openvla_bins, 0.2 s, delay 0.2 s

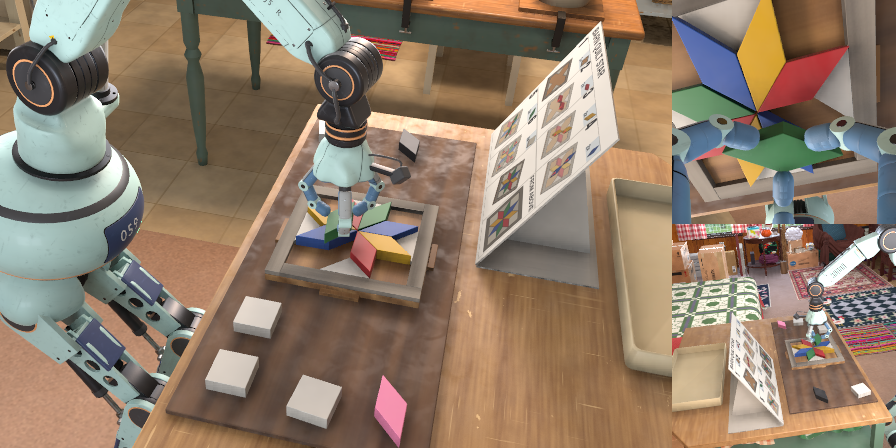R 8 -6 1108, -4 79 62, -84 31 -44, 41, tips 0 -30 133, 24 13 132, -24 13 133. Base. Camera 750, 4 -79 -62

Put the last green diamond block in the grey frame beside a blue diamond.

127 132 126 128 131 130 47 128 128 128 128 128 128 128 128 128 128 128 128
